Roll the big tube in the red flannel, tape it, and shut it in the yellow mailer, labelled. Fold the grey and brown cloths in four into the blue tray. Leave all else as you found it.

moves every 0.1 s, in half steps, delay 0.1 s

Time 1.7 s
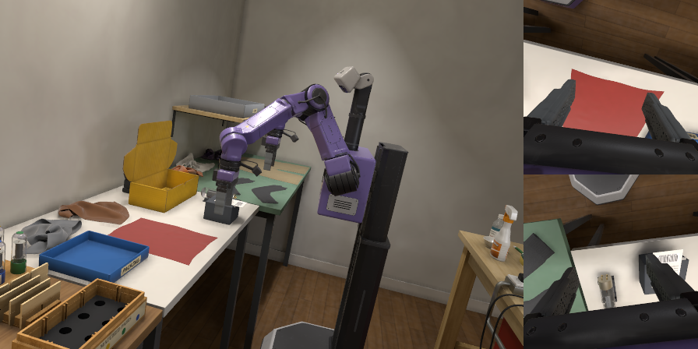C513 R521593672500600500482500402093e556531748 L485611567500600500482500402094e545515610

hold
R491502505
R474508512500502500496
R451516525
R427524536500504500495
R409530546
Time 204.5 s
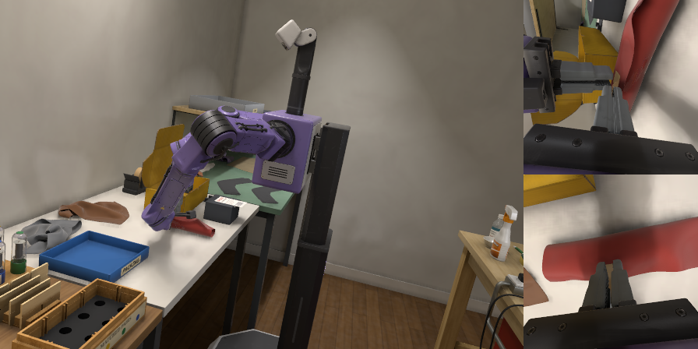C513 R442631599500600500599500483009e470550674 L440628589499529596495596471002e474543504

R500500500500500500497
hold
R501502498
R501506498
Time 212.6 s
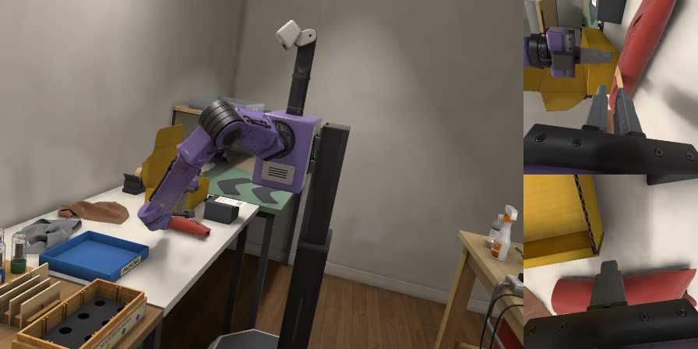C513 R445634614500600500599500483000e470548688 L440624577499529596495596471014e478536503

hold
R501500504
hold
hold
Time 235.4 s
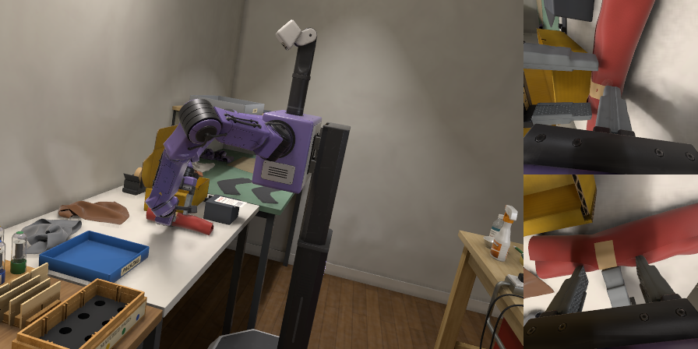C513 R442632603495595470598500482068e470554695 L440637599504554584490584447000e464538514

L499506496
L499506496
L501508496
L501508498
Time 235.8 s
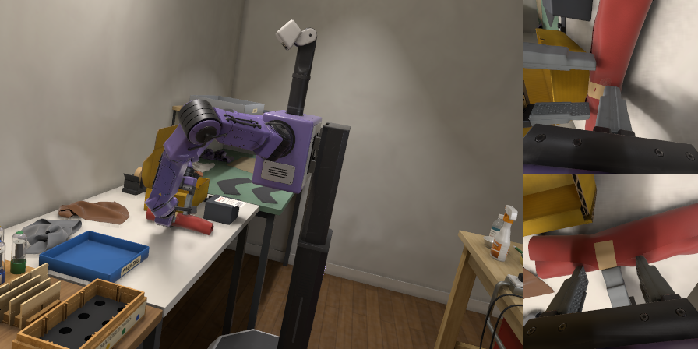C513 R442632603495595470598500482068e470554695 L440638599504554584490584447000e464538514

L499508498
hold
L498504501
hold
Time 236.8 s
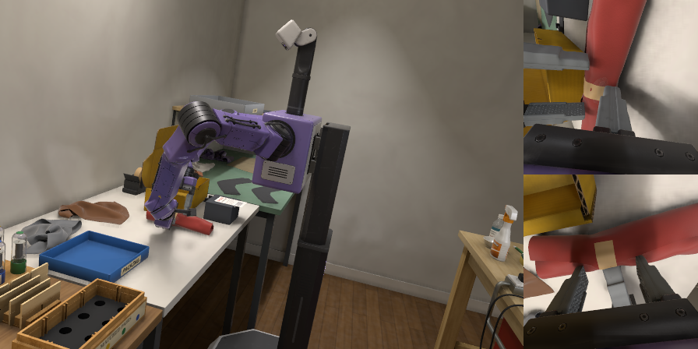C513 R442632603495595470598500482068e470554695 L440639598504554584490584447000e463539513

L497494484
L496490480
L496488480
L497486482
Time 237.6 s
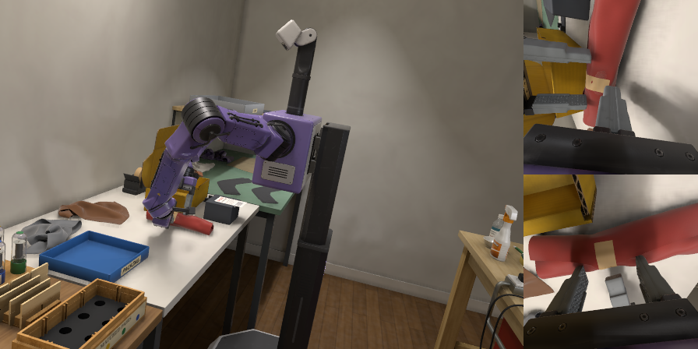C513 R442632603495595470598500482068e470554695 L439637594504554584490584447000e466536512

hold
R501482502
R501462510e501480516 L499498498
R505434530e508468539 L499490496
R508418556 L498482494498502501509
R513410580 L500474494492504500500
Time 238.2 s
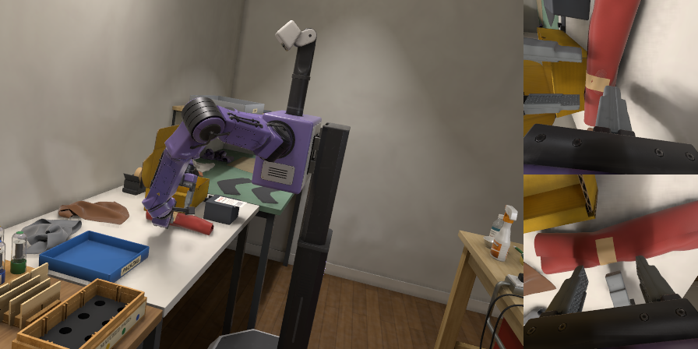C513 R442628604495595470598500482068e471552697 L439636593504554584490584447000e466536512

R515410594 L501472496483506499508
R517410601e540448599 L501472498475506499500
R516412604500500500497e549452602 L502474499470506498508
R518420609e555466601 L502476499468508499500
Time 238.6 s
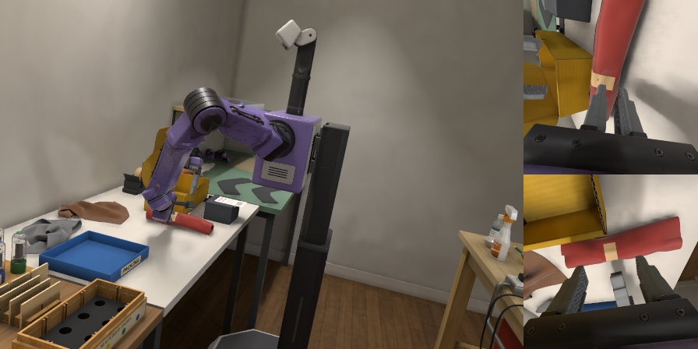C513 R444613619494595470598500482068e476542714 L439632592506561579489579440024e465526516

R519430613499500498497 L502476499468508499509
R521440619 L502478501466508500500
R520448623501498498496 L504480505466506500508
R521452627e587488595 L503484510467504501500
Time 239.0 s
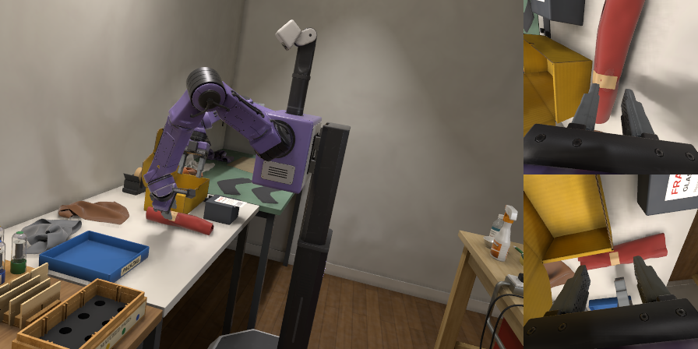C513 R446603633494595469598500482062e484538726 L439629592509572569487570429033e464516524

R522454629502498499497e591498588 L502486514468502503508
R522456629 L503490516468500505500
R521456627500500500496 L504490520466500506508
R521456627 L504490520466500506500
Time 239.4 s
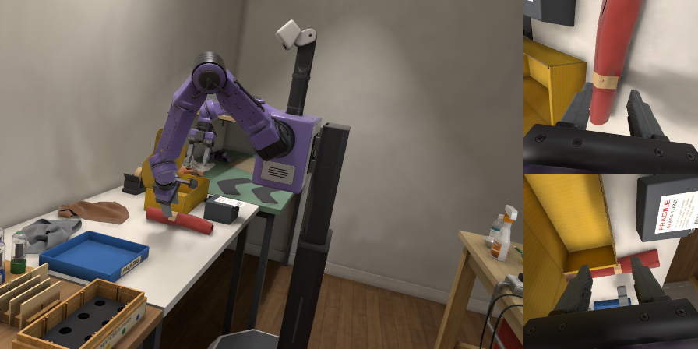C513 R449596653494595469598500483055e497537740 L440626594509583555485556419049e463506537

R519456628 L502490520466500506508
R516460631e601514551 L501490518466500506500
R510466631498500501495 L503490518468500505508
R504474632494500502500 L502490520468500505500
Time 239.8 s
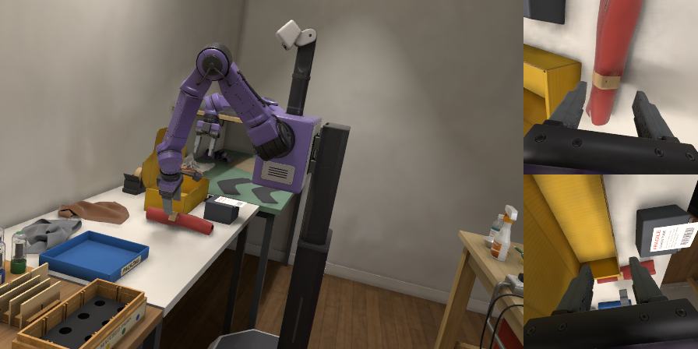C513 R452589672494595469598500482051e513537750 L440625597507592540484540410065e464498554

R497482632493500504500 L502492520468502505507
R494486635491498505500 L502496522466500506500
R492488634492498507495 L505498524466500506507
R490488634492498507500 L505500525466500506500
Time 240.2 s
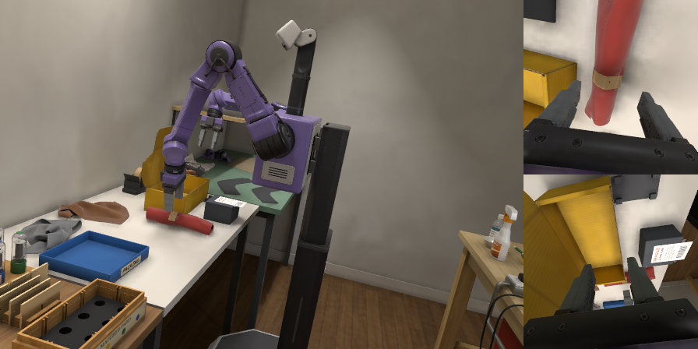C513 R452586692492594466598502483046e527541756 L440624600504597523483524404080e469493573

R492488628492500507500 L505502525468500505500
R494490593 L503502518476500505500e534506571
R498494555 Le507502517
Le486496473
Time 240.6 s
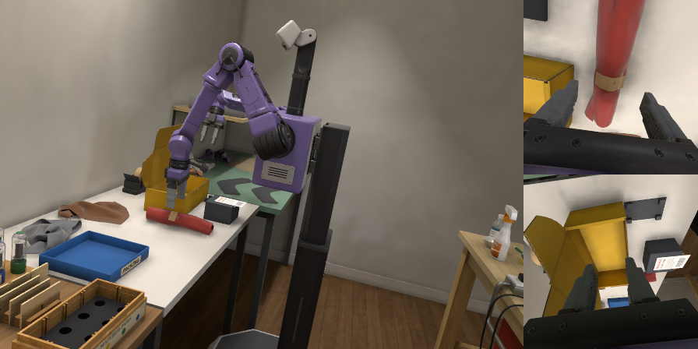C513 R451584712489591461598504483041e536544757 L441624604501600506483506402087e477494592

R499498502500500500500 Le477496457
Le476496453
R499500502 L500500500500500500503e476498455
R499498519498500501500 L502498506496500501500e487500477
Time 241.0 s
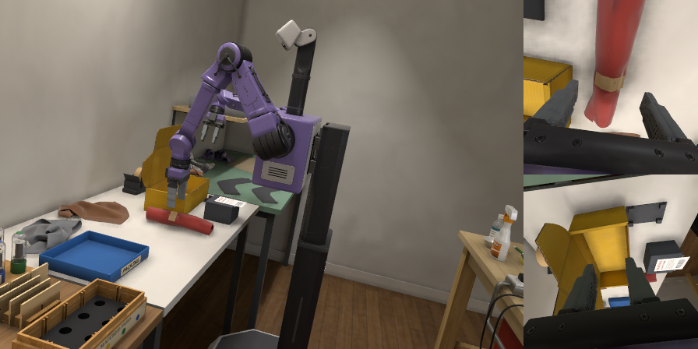C513 R450583714489591461598504483041e537544757 L441624604501600504482504402087e474493588

R498496536 L502500508492500502500
R498496536499500502500 L502500508
R499498525499500502500 L501500504494500502500
hold
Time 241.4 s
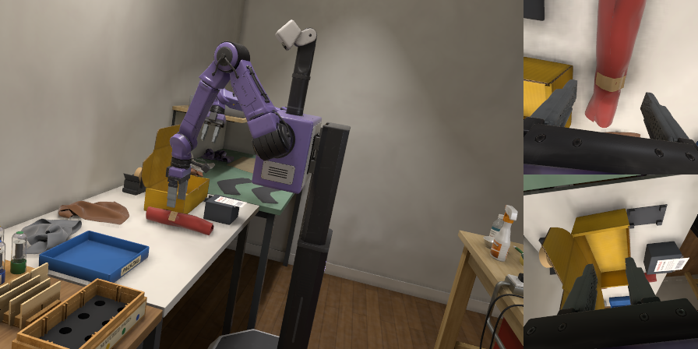C513 R450583718489591460598504483041e538544757 L441624605500600501483501402090e473493586

hold
hold
hold
hold
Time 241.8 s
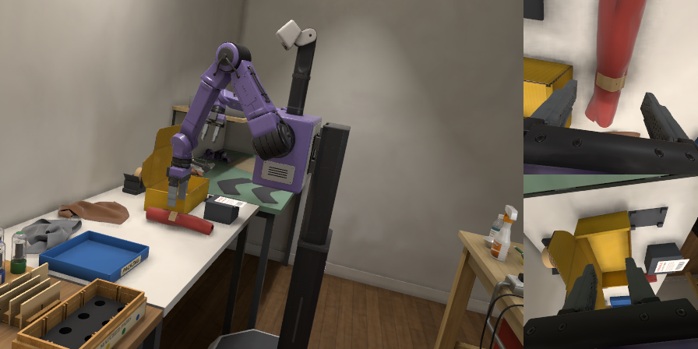C513 R450583720488591459598505483041e539544757 L441624605500600500482500402090e474493587

L496506501
L490514503500500500496
L481526506
L475534505
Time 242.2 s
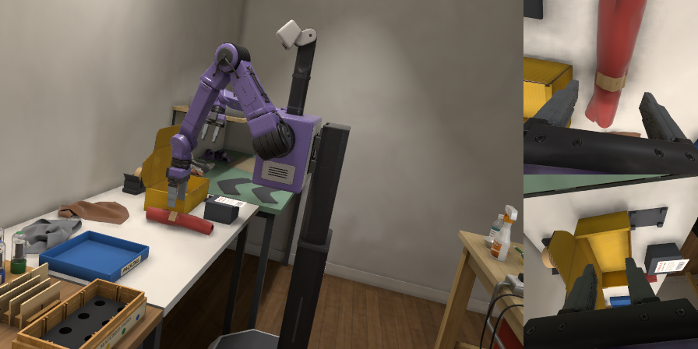C513 R450583720488591459598505483041e539544757 L440625606500600500482500402086e472495588

L471540507
L473544506500500500495
L481548506
L487552504
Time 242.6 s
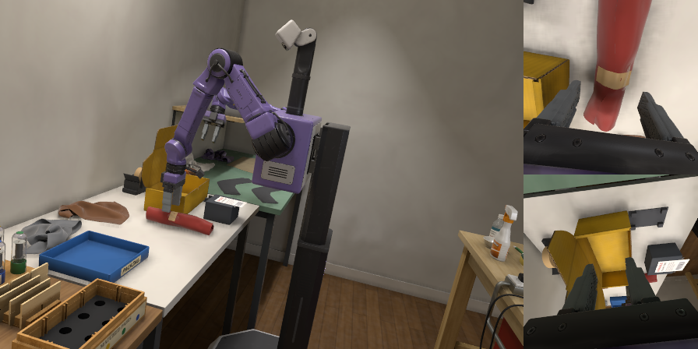C513 R450583720488591459598505483041e539544757 L437631606500600500483500402081e468499590

L492554502
L494552500500500500497
L496546499
L498536501
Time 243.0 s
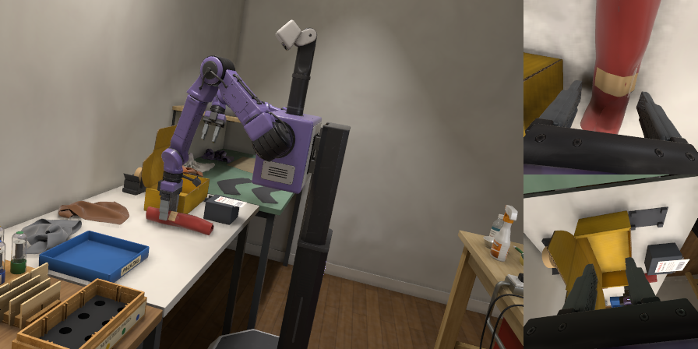C513 R450583720488591459598505483041e539544757 L435640607500600500483500402078e462507592

L500524500
hold
hold
L500500500
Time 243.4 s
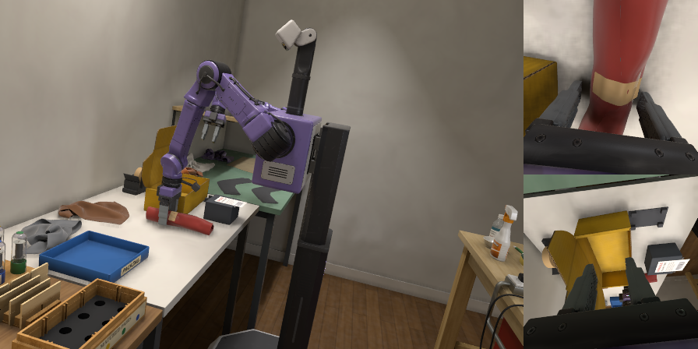C513 R450583720488591459598505483041e539544757 L435643607500600500482500402078e460509593

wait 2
L500500500500500500496
hold
L500500500500500500496
hold
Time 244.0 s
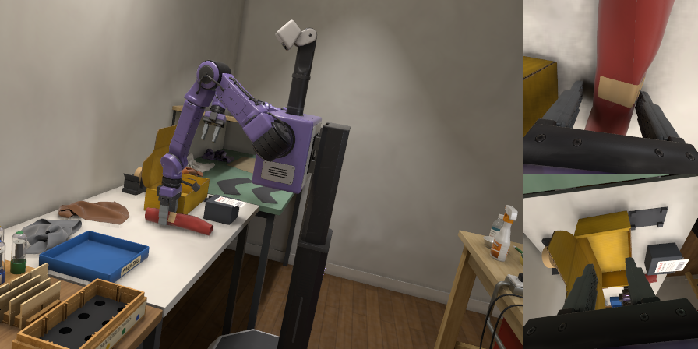C513 R450583720488591459598505483041e539544757 L435643607500600500482500402074e460509593

L500500500500500500496
hold
L500500500500500500496
hold
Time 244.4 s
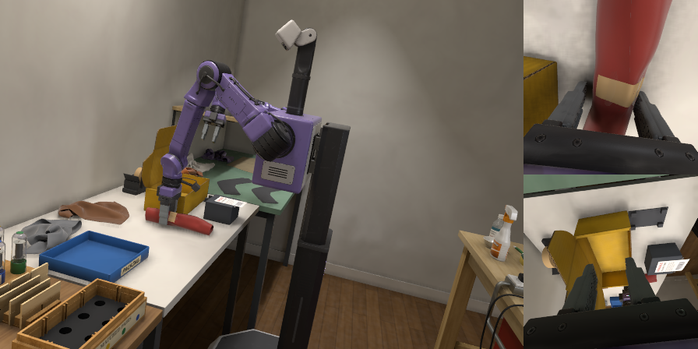C513 R450583720488591459598505483041e539544757 L435643607500600500482500402062e460509593

hold
hold
L500500500500500500496
hold
L500500500500500500496
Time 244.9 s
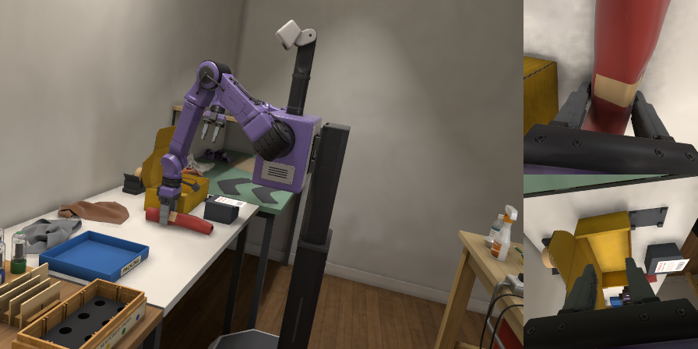C513 R450583720488591459598505483041e539544757 L435643607500600500482500402058e460509593

hold
L500500500500500500496
hold
L500498500500500500496
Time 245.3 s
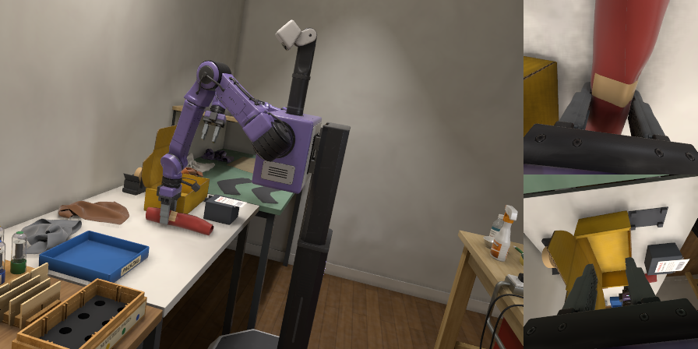C513 R450583720488591459598505483041e539544757 L435643607500600500482500402050e460509593

hold
L502500499500500500496
hold
hold
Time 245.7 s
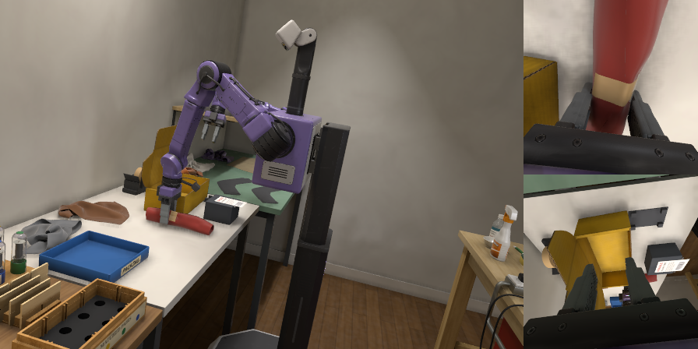C513 R450583720488591459598505483041e539544757 L435643607500600500482500402049e460509593

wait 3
L500498500
L500486500
L500468500
L502442499
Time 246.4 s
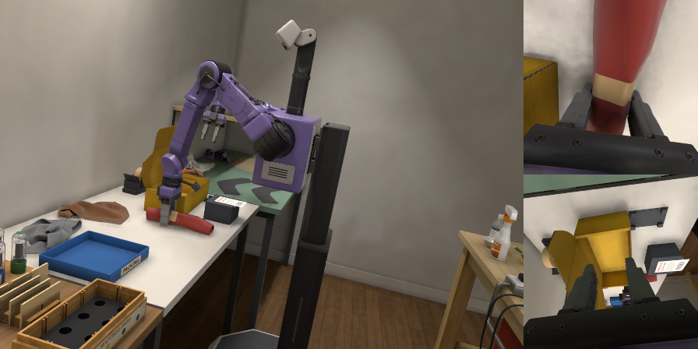C513 R450583720488591459598505483041e539544757 L435642607500600500482500402049e461509593

L504420499
L505406503500504500500
L506402507500508500500
L508400514500514500500
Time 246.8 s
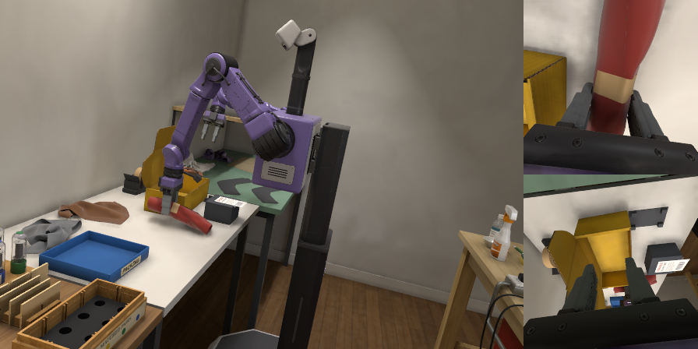C513 R450583720488591459598505483041e539544757 L435630607499600500482500402049e469498589

L510402520499520498500
L511410524499524498500
L511424530499528498500
L509446539500534500500
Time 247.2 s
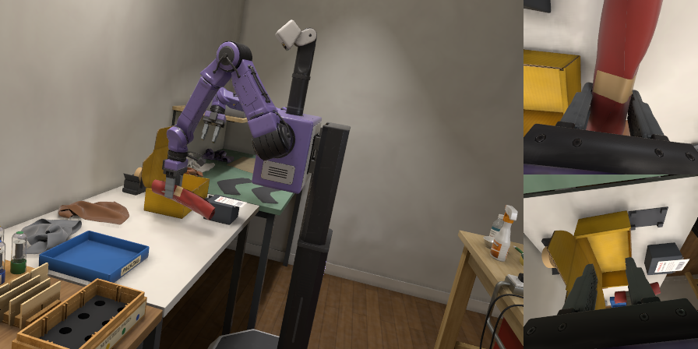C513 R450583720488591459598505483041e539544757 L437617610500600500474500404049e476492586

L510468549500538500500
L508482556500542500500
L509490558499542498500
L509490558499544498500
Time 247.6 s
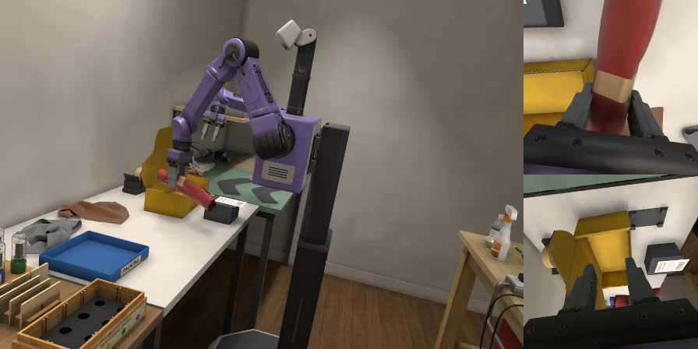C513 R450583720488591459598505483041e539544757 L438611616499600500456500410049e479489585

L509492558500544500500
L509492558500544500500
L509492558500544500500
L507490560500542500500
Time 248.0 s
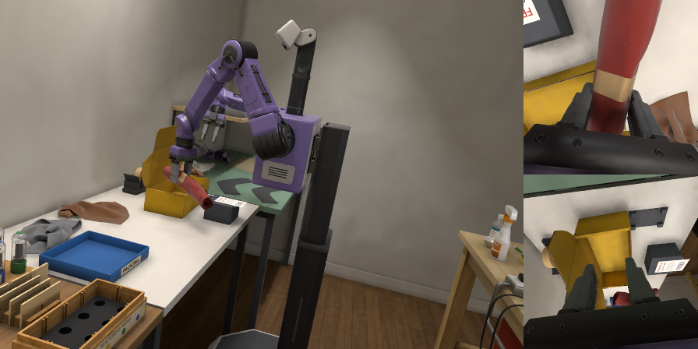C513 R450583720488591459598505483041e539544757 L439609625500600500436500423049e478490587

L507490560502542499506
L507492560502542499500
L507492560502544499500
L504496563500544500500
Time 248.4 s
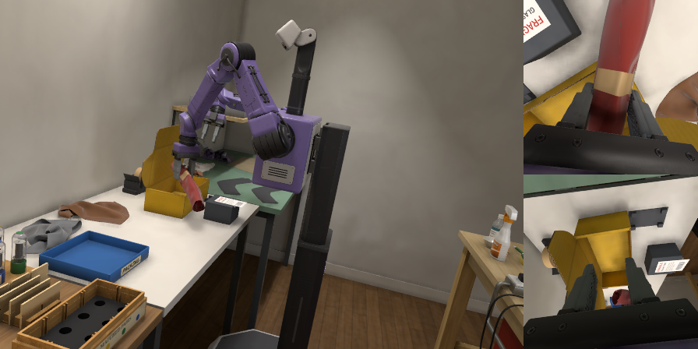C513 R450583720488591459598505483041e539544757 L440608634500600500421500439048e477492589

L500498569500544500500
L495500575500544500500
L493502575500544500500
L492502578500544500500
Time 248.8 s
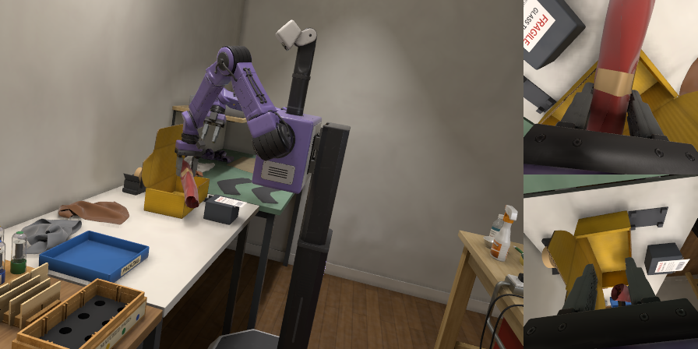C513 R450583720488591459598505483041e539544757 L441608644500600500409500459048e474496593

L491502576500542500500
L492502578500542500500e468546526
L493502575501542502500e463550522
L494502577502544501500e463554522
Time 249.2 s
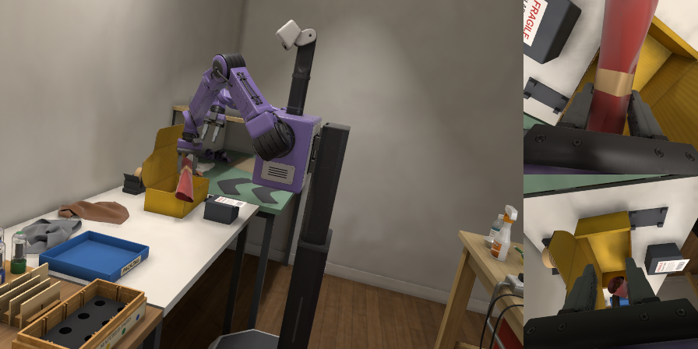C513 R450583720488591459598505483041e539544757 L439608656500600500402500482048e470502598

L492504578502542501500e463558523
L492512579502540499500e462570528
L492524579500534500500e461584530
R500500500 L492528571500526500500e465584529
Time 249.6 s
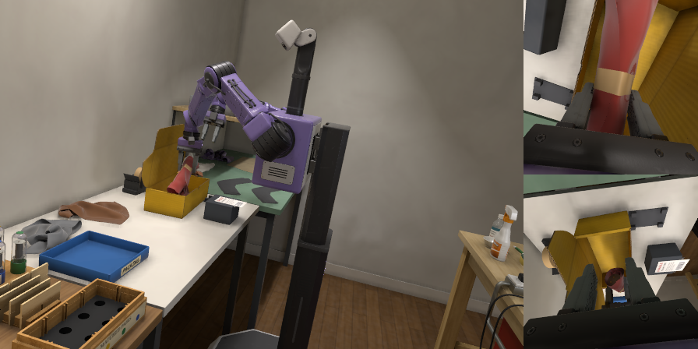C513 R450583720488591459598505483041e539544757 L438609668500600500400500504048e464510601

L492528557501518502500e472574525
L494518535e482550516
L499510517501506502500e492526507
Le497510503
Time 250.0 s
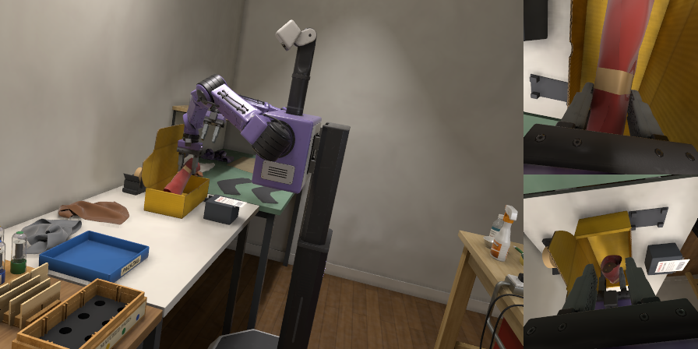C513 R450583720488591459598505483041e539544757 L437613678500600500401500517048e459522605

L501500502
hold
hold
hold
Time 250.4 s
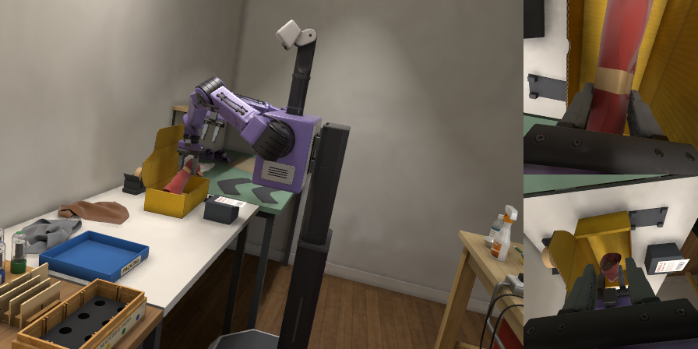C513 R450583720488591459598505483041e539544757 L437614679500600500402500518048e459524606

hold
L500504494
L499510490
L497520484
L497528482
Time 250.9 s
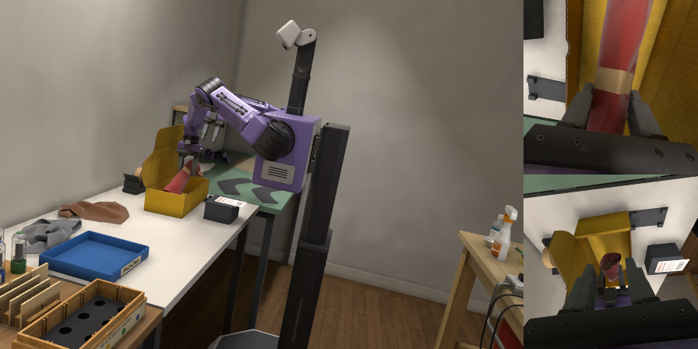C513 R450583720488591459598505483041e539544757 L437615678500600500402500518048e459524606

L496534478
L497536476
L497538476
L498538480
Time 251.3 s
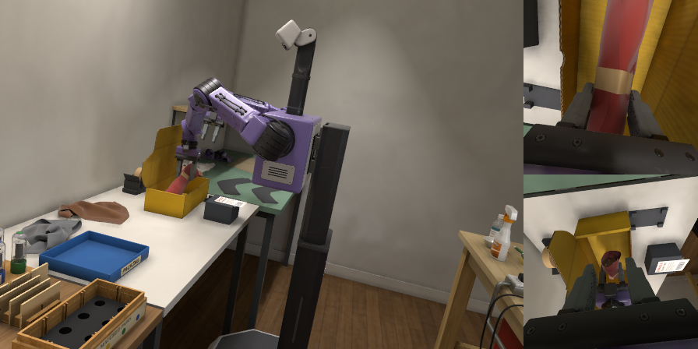C513 R450583720488591459598505483041e539544757 L436620675500600500402500518048e458525604

L499538488
L499540498
L500540506e492536507
L503542512e489544505
